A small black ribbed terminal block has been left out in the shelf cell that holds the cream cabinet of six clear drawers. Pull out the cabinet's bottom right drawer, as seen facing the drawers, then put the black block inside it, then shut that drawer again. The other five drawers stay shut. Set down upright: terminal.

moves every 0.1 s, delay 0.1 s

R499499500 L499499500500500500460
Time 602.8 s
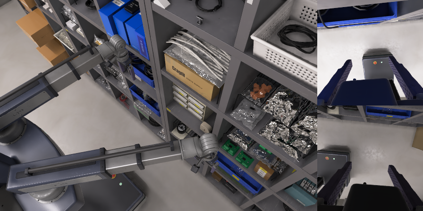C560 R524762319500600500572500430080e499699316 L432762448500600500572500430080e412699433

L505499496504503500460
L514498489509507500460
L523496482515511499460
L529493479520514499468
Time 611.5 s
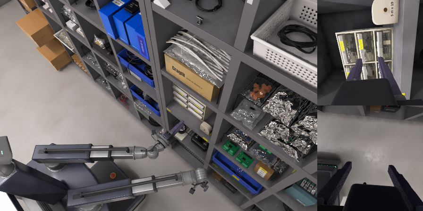C560 R524879320500600500572500430080e499817316 L505817396571502571499600499034e436817352

R500522500e500522500 L499518500e499522500
R500514500e500515500 L499510500e499515500
hold
L499498501
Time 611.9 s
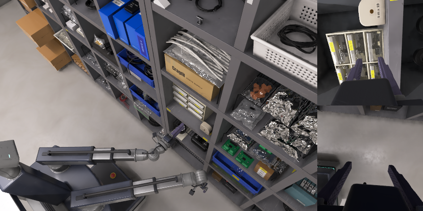C560 R524887319500600500572500430080e499824316 L505824396571500571500600500034e436824352

hold
hold
hold
L507499508
L516499517
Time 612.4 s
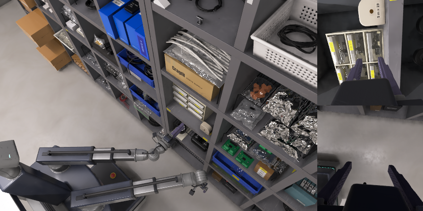C560 R524886319500600500572500430080e499824316 L505824396571500571500600500034e437824353

L523499523500501500500
L525499525
L526499526
L525499525
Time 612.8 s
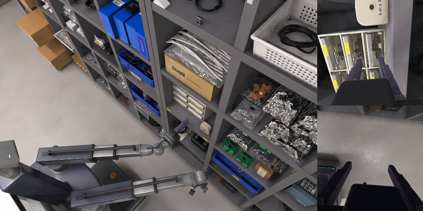C560 R524886319500600500572500430080e499824316 L515824406571500570500600500034e447824363

L522499522
L516499517
L509499509500501500500
hold
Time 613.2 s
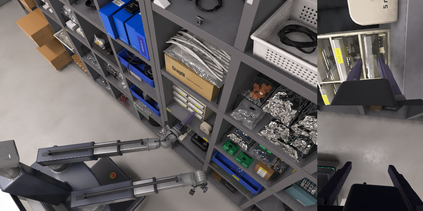C560 R524886319500600500572500430080e499824316 L524824415572500570500600500034e454824369

L499498501
L499498501500500500474
hold
hold
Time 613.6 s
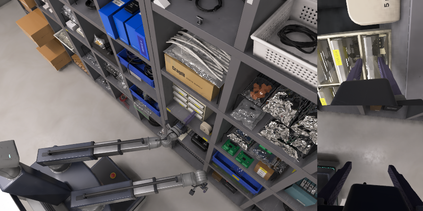C560 R524886319500600500572500430080e499824316 L524824415572500570500600500029e454824369

hold
L499499500
hold
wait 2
L490499492
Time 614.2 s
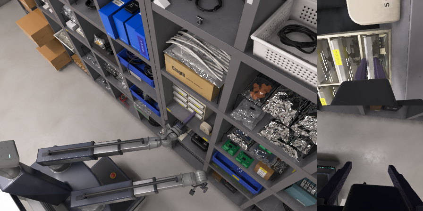C560 R524886319500600500572500430080e499824316 L524824415572500570500600500014e454824369

L481499483
L473499477
L471499474
L470499474
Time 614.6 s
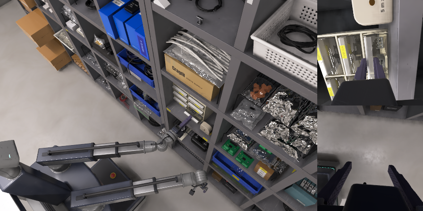C560 R524886319500600500572500430080e499824316 L515824406572500570500600500014e445824361

L471499475
L475499479500500500500
L480499484
L489499492
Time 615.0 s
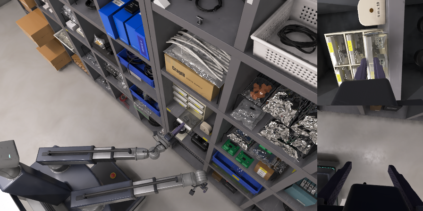C560 R524886319500600500572500430080e499824316 L505824396572500570500600500014e435824353

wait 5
L499499501
hold
hold
L499499501500500500514
L499499501500500500512
hold
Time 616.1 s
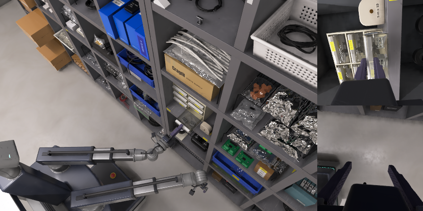C560 R524886319500600500572500430080e499824316 L504824395572500570500600500014e434824352

L499499501
hold
hold
L497499498500500500514
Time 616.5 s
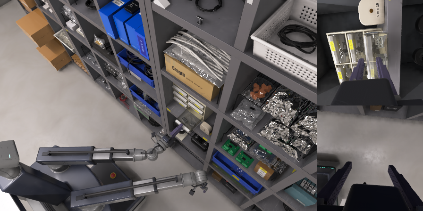C560 R524886319500600500572500430080e499824316 L504824396572500570500600500026e434824353

L493499495
L490498493
L490498492
L492499494
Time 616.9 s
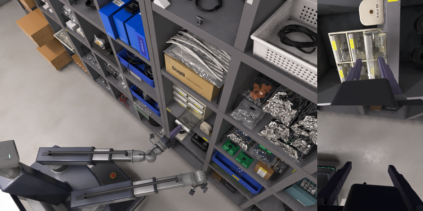C560 R524886319500600500572500430080e499824316 L500824392572500570500600500040e431824350

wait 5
L499498500
hold
hold
hold
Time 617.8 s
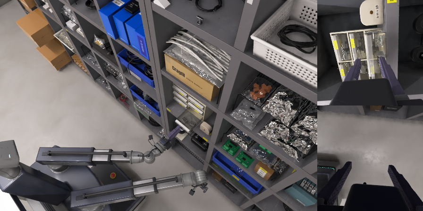C560 R524886319500600500572500430080e499824316 L500824392572500570500600500040e430824349

R499498501 L499498500
R499495501e499496500 L499495500e500496500
R499490500e500492500 L499491501e500492500
R499486500e500487500 L499486501e500487500
R500482500e500483500 L499482501e500483500
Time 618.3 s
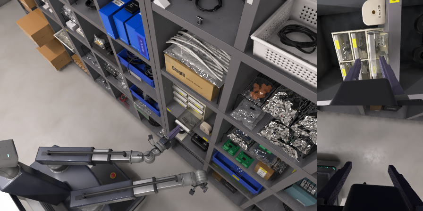C560 R524883319500600500572500430080e499820316 L500821392572500570500600500040e430820349

R500478501e500480500 L499478500e500480500
R499475501e500478500 L499475500e500478500
R499471500e499478500 L500472501e500478500
R499469500e500478500 L500470501e501478500
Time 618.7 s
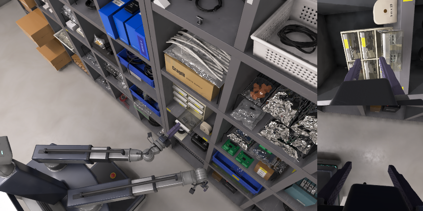C560 R524874319500600500572500430080e499811316 L500811392572499570501600501040e430811349

R500469500e500478500 L499471501e500478500
R500470501e500478500 L499474500e500478500
R499469501e500478500 L499473500e500478500
R499469501e499478500 L499474501e500478500
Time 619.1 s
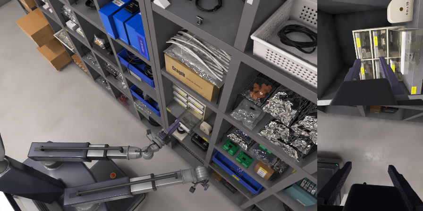C560 R524864319500600500572500430080e499801316 L500800392572498570501600502040e430801349

R499470500e500478500 L499474501e500478500
R500470500e500478500 L499474501e500478500
R500469500e500478500 L499474500e500478500
R499470501e500478500 L499474500e500478500
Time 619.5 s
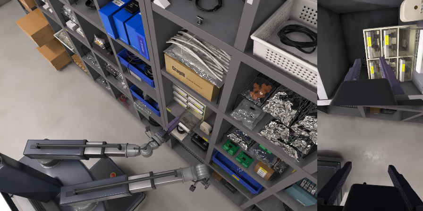C560 R524853319500600500572500430080e499791316 L500789392572498570501600501040e430791349

R499469501e499478500 L499474501e500478500
R499469501e500478500 L499474501e500478500
R499469500e500478500 L499474501e500478500
R499469500e500478500 L499474500e500478500
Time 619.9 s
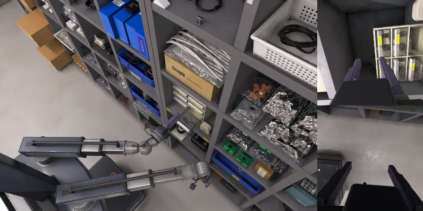C560 R524844319500600500572500430080e499781316 L500780392572498570501600501040e430781349

R500470500e500478500 L499474501e500478500
R500469501e500478500 L499473501e500478500
R499470501e500478500 L499474501e500478500
R499470501e499478500 L499475500e500478500
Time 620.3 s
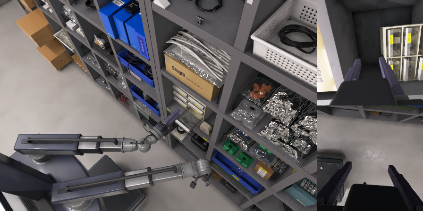C560 R524834319500600500572500430080e499771316 L500770392572498570501600502040e430771349

R499470500e500478500 L499475500e500478500
R499470500e500478500 L499474501e500478500
R499469500e500478500 L499473501e501478500
R500470501e500478500 L499474501e500478500
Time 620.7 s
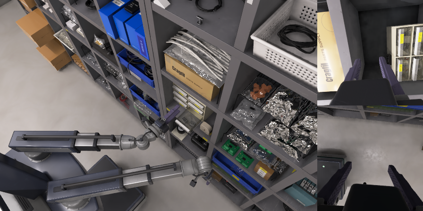C560 R524824319500600500572500430080e499761316 L500760392572498570501600502040e430761349

R500471501e500478500 L499475501e500478500
R499473501e500478500 L500477501e500478500
R499478501e499479500 L499481501e500479500
R499484501e500485500 L499486501e500485500
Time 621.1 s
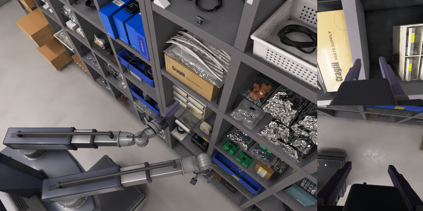C560 R524814319500600500572500430080e499751316 L500751392572500570500600500040e430751349

R499491500e500492500 L499492500e500492500
hold
hold
L499499501
hold
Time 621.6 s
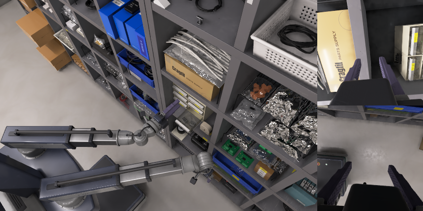C560 R524812319500600500572500430080e499749316 L500750392572500570500600500040e430749349

hold
L499502506494498496520
L499506512487497493500
L499511517482495490500
L498514520479494489500
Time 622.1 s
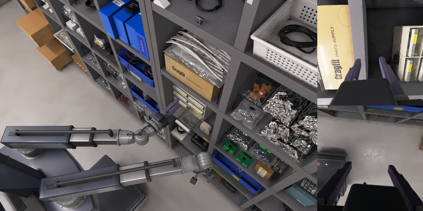C560 R524812319500600500572500430080e499749315 L500752395570503572508599488040e431749351

L499515521478494488500
L499517521477494487529
L501518521476493487500
L502518523477493488500
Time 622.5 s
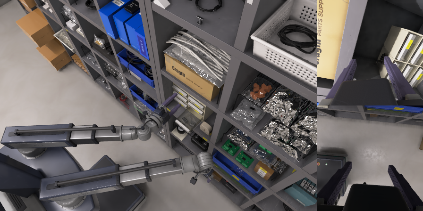C560 R524812319500600500572500430080e499749315 L499759403565514575528587459069e434749357

L505518525477494488500
L507518527477494488500
L510518529477494488500
L511518531477493488500
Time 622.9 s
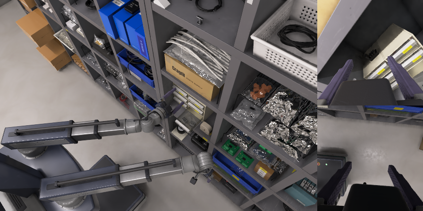C560 R524812319500600500572500430080e499749315 L502766414561527574548561438076e439749367

L512518531477494488500
L513517530477494488500
L513515530477494487500
L512514529478494488500
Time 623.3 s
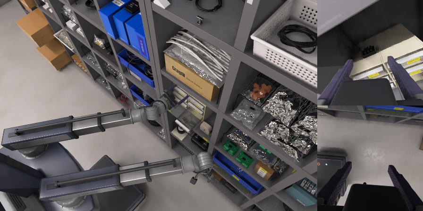C560 R524812319500600500572500430080e499749315 L507774427561539569564527428076e445749382

L509511525482495490500
L507507518486496493500
L503503509493498496500
hold
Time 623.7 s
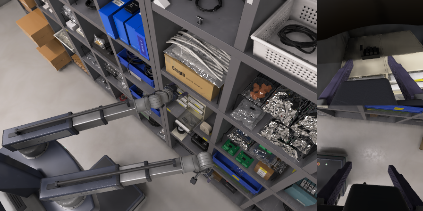C560 R524812319500600500572500430080e499749315 L511779437563546563571500429076e448749391

hold
L499499501500500500500
hold
L502500503499500501500
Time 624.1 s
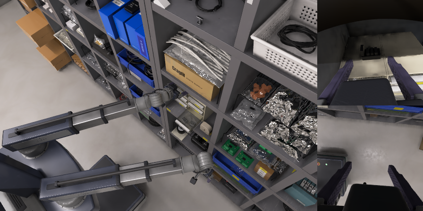C560 R524812319500600500572500430080e499749316 L511779437563546563571500429076e448749392

L508503508
L514505513498499502500
L516507516497498503500
L515507515497498503500
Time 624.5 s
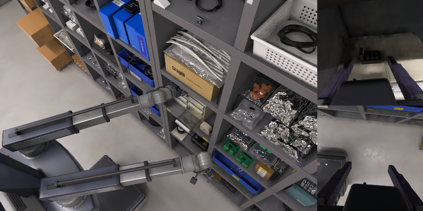C560 R524812319500600500572500430080e499749315 L516781442560550562572500430076e454749396

L513505513498499502500
L508503510498500501500
L503501505499500501500
hold
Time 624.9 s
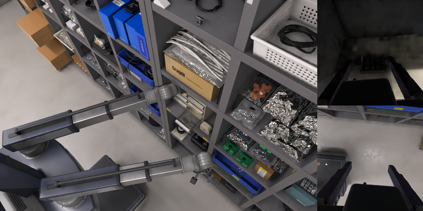C560 R524812319500600500572500430080e499749315 L521783446558553561572500431076e460749401

hold
L499498500500500500466
hold
hold
hold
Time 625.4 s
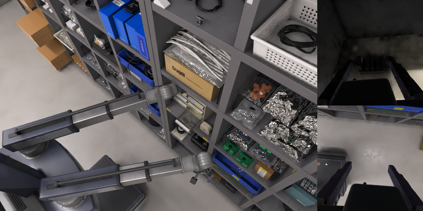C560 R524812319500600500572500430080e499749316 L521783446558553561572500431070e460749400

hold
hold
hold
hold
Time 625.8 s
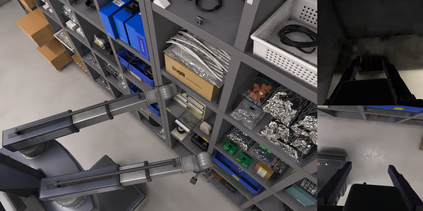C560 R524812319500600500572500430080e499749316 L521783446558553561572500431051e460749400

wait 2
L496491497503500497500
L493484492505500494500
L492484479505500494500
L494487468504501496500
L496491458503501497500
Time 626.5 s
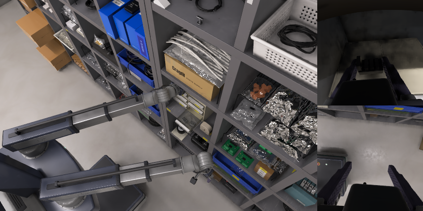C560 R524812319500600500572500430080e499749315 L519778438562545564572500431051e455749391

L497493454502501498500
L497494453502501498500
L497495456501502498500
L497496464
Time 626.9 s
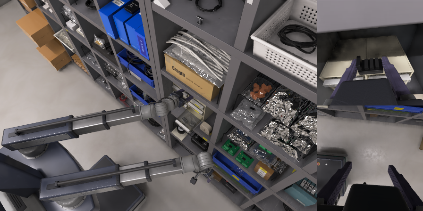C560 R524812319500600500572500430080e499749316 L518776420564542565571500430051e453749374

L498496473501501499500
L499497486
L499498496
hold
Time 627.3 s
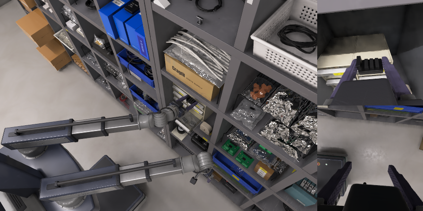C560 R524812319500600500572500430080e499749316 L518775410565540564570500429051e452749368

hold
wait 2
R499501501 L499502501
R499507501e500508500 L499507501e500508500
R499513501e500515500 L499513501e500515500
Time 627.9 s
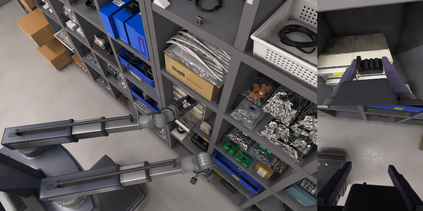C560 R524814319500600500572500430080e499751316 L518776411565540564570500429051e452751368

R499519501e500519500 L499519501e500519500
R499523501e500522500 L499523500e500522500
R499528500e500523500 L498528500e501523501
R499527500e500522500 L499527500e501522501
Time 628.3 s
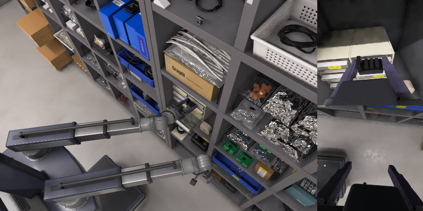C560 R524823319500600500572500430080e499760316 L518786410565541564570500429051e453760368

R499528500e500522500 L499526501e501522501
R500527501e500522500 L499523501e500522500
R500528501e500522500 L499524501e500522500
R499527501e500522500 L499524500e500522500
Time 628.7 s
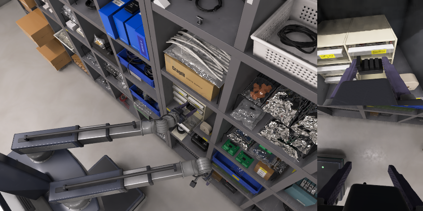C560 R524833319500600500572500430080e499770316 L518796411565542564570500429051e453770368

R499527500e499522500 L499523500e500522500
R499528500e500522500 L499523500e500522500
R499528500e500522500 L499524501e500522500
R499528500e500522500 L499524501e500522500
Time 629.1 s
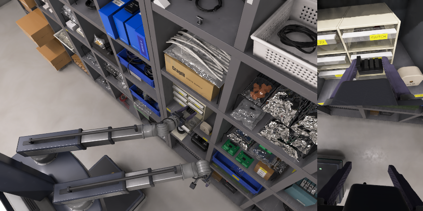C560 R524843319500600500572500430080e499780316 L518806410565542564570500429051e453780368

R499528501e500522500 L499524501e500522500
R499528501e500522500 L499524500e500522500
R499527501e500522500 L499523500e500522500
R499524500e500522500 L499520500e499522499
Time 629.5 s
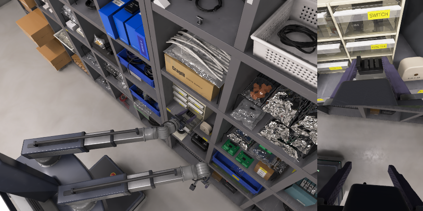C560 R524853320500600500572500430080e499790316 L518816410565542564570500429051e453790368

R499518500e500520500 L499515501e499520499
R499511500e500512500 L499508501e499512500
hold
hold
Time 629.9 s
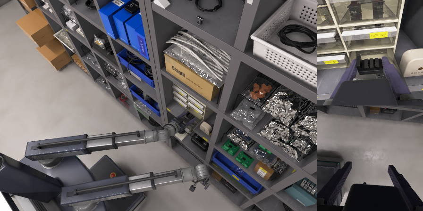C560 R524859319500600500572500430080e499796316 L518821411565540564570500429051e452796368

L504500505499500501500
L509504509498500502500
L510507509497500503500
L506509507496500504500
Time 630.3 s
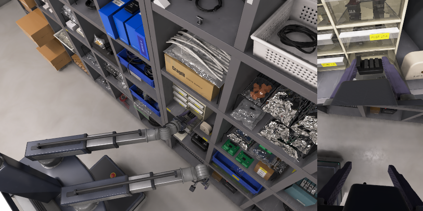C560 R524858319500600500572500430080e499796316 L521823413564543563570500429051e456796371

L503511504496500505500
L501512502495500505500
L500512501495500505500
L499510500496500505515
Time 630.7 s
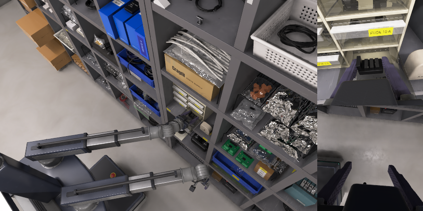C560 R524858319500600500572500430080e499796316 L523828414561552560570500429051e459796374

L499506500497500503511
hold
hold
hold
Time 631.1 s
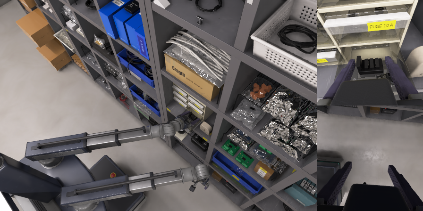C560 R524858319500600500572500430080e499796316 L523830414560555559570500429062e460796374

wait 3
L497490498503500497500
L493480495507500493500
L485474488509500490500
L478471481509500490500
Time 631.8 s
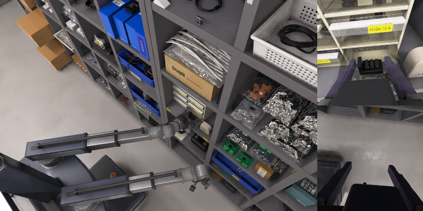C560 R524858319500600500572500430080e499796316 L521825413563547562570500429062e455796370

L471473473508500491500
L466478468507500492500
L462486465
L462495467
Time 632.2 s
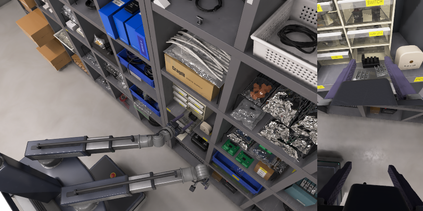C560 R524858319500600500572500430080e499796316 L508816400568532566570500429062e439796356

L472509476497500503500
L483520485493500508500
R500499501 L493523494492500509500
L499519500493500508500
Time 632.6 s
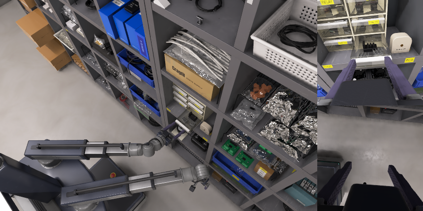C560 R524858319500600500572500430080e499796316 L498822390565542564570500429062e433796351

L501511502
L500504501498500502500
hold
hold
